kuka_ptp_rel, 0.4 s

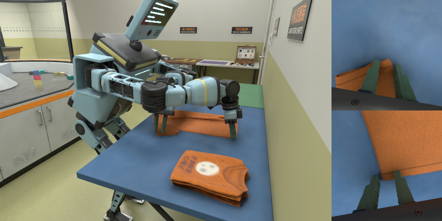R joints 116 20 -82 64 -105 82 -139, 686 -140 22, 21 3 -98, -5 100 2, 26. L joints 111 -13 -85 87 74 -78 12, 372 -230 24, 1 -34 -94, -100 -5 1, 25. Torso joints 317. Base. Camera 705 -1007 439, -34 87 -35, 93 36 0

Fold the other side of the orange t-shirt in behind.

R: PTP_REL {A1 -0.38, A2 -0.15, A3 -0.16, A4 -0.39, A5 -0.19, A6 -0.48, A7 -0.17}
L: PTP_REL {A1 -0.38, A2 -0.08, A3 -0.38, A4 -0.24, A5 -0.33, A6 0.36, A7 -0.10}
